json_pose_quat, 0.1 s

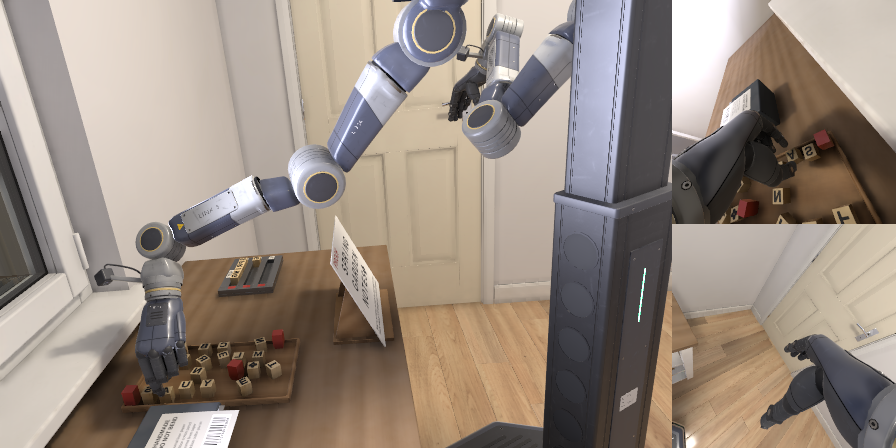R 422 -165 335, 0 0 -100, 100 0 0, 96, tips 15 -12 123, 21 106 124, 4 106 125, -13 107 122, -28 104 102. L 180 720 47, 0 0 -100, 93 -37 0, 14, tips 15 -27 124, 15 -67 126, 7 -43 74, -10 -40 66, -21 -39 59. Base. Camera -587 724 550, 85 -40 -34, -46 -88 -10
{"right": {"position": [0.422, -0.165, 0.335], "rotation": [0.000, 0.707, 0.707, -0.002], "gripper": 0.096, "thumb": [0.015, -0.012, 0.123], "index": [0.021, 0.106, 0.124], "middle": [0.004, 0.106, 0.125], "ring": [-0.013, 0.107, 0.122], "little": [-0.028, 0.104, 0.102]}, "left": {"position": [0.180, 0.720, 0.047], "rotation": [0.003, -0.829, -0.559, 0.000], "gripper": 0.014, "thumb": [0.015, -0.027, 0.124], "index": [0.015, -0.067, 0.126], "middle": [0.007, -0.043, 0.074], "ring": [-0.010, -0.040, 0.066], "little": [-0.021, -0.039, 0.059]}, "base": [0.000, 0.000, 0.000]}

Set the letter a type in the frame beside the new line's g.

{"right": {"rotation": [0.000, 0.707, 0.707, -0.001]}, "left": {"position": [0.179, 0.719, 0.041], "gripper": 0.013, "middle": [0.006, -0.043, 0.074]}}
